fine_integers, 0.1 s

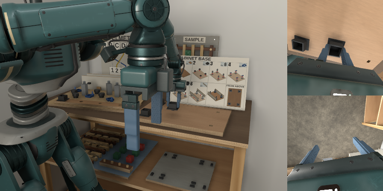R 502 -264 273, 0 0 -100, 0 100 0, 110. L 373 456 78, -1 0 -100, 100 2 -1, 38. Base. Camera 650 -658 462, -35 89 -29, 93 36 0
50188,-26435,27296,5,31415,-11,11000,37316,45609,7766,-22001,-22364,57,3782,0,0,0

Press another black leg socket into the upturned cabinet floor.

50193,-26447,27276,10,31422,-1,11000,43124,43329,7866,-22292,-22073,56,2791,-3,-4,0
